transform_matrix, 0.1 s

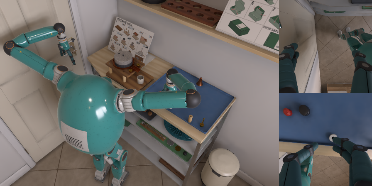R 335 -368 72, 0 1 -100, -13 -99 -1, 34, tips 0 -26 145, 12 25 146, -12 25 147. L 251 378 239, 0 -1 -100, -35 -94 1, 126, tips 0 75 145, 12 -74 147, -12 -74 147. Base. Camera -657 -621 1198, 62 30 -73, 43 -90 0
right matrix: 0.991 -0.132 0.003 0.335 -0.132 -0.991 0.007 -0.368 0.002 -0.007 -1.000 0.072; gripper: 0.034; thumb: 0.000 -0.026 0.145; index: 0.012 0.025 0.146; middle: -0.012 0.025 0.147
left matrix: 0.937 -0.349 0.000 0.251 -0.349 -0.937 -0.007 0.378 0.003 0.007 -1.000 0.239; gripper: 0.126; thumb: 0.000 0.075 0.145; index: 0.012 -0.074 0.147; middle: -0.012 -0.074 0.147
base: 0.000 0.000 0.000

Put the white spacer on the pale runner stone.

right matrix: 0.992 -0.123 0.006 0.326 -0.123 -0.992 -0.001 -0.391 0.006 0.001 -1.000 0.061; gripper: 0.035; thumb: 0.000 -0.027 0.145; middle: -0.012 0.026 0.147
left matrix: 0.937 -0.349 0.000 0.251 -0.349 -0.937 -0.007 0.378 0.003 0.006 -1.000 0.239
